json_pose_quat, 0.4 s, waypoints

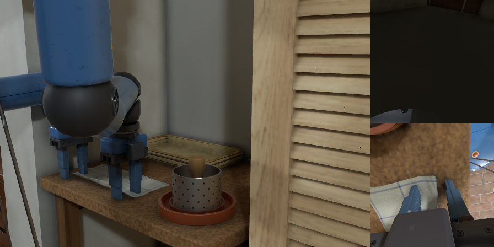R 362 -21 14, 0 0 -100, -99 12 0, 42. L 388 186 14, 0 0 -100, 99 -13 0, 42. Base. Camera -269 -640 330, 80 58 -19, 58 -81 -1
{"right": {"position": [0.362, -0.021, 0.014], "rotation": [0.002, 0.663, -0.749, 0.001], "gripper": 0.042}, "left": {"position": [0.388, 0.186, 0.014], "rotation": [0.002, 0.751, 0.661, 0.000], "gripper": 0.042}, "base": [0.000, 0.000, 0.000]}

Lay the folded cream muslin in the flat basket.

{"right": {"position": [0.370, -0.022, 0.015], "rotation": [0.002, 0.663, -0.749, 0.000], "gripper": 0.002}, "left": {"position": [0.396, 0.185, 0.015], "rotation": [0.001, 0.751, 0.660, -0.001], "gripper": 0.002}}
